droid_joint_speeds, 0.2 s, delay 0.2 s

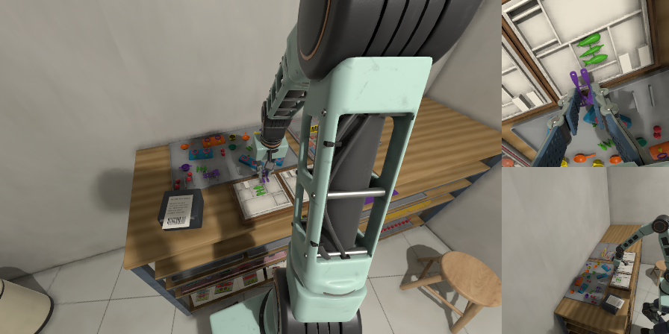R joints 19 14 4 124 1 29 -7, 463 -107 73, 23 -3 -97, 15 99 0, 20. Torso joints 263. Base. Camera -3 108 603, 67 -23 -70, -33 -94 0

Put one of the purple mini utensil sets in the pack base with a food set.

[0.11, -0.01, 0.03, 0.06, 0.09, -0.04, -0.29, 0.87, 0.000, 0.000, 0.000, 0.00]
